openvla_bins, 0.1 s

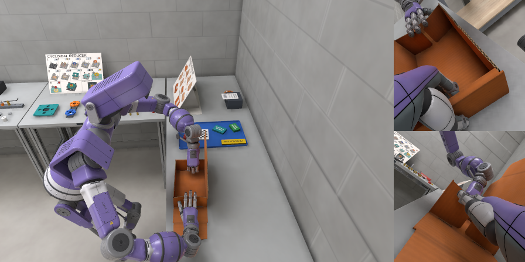R -39 396 1263, 0 26 97, -1 -97 26, 29, tips 56 104 74, 27 143 97, 4 153 102, -18 146 97. L -31 203 1466, 0 60 80, -2 -80 60, 3, tips 16 -36 123, 25 -54 123, 5 -55 122, -12 -57 119. Base. Camera 1093, 0 -78 -62

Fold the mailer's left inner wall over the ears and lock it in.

128 128 128 128 128 128 38 128 128 128 128 128 128 128 128 128 128 128 128 128 128 128 128 128 128 0 128 128 128 128 128 128 128 128 128 128 128 128 128 128 128
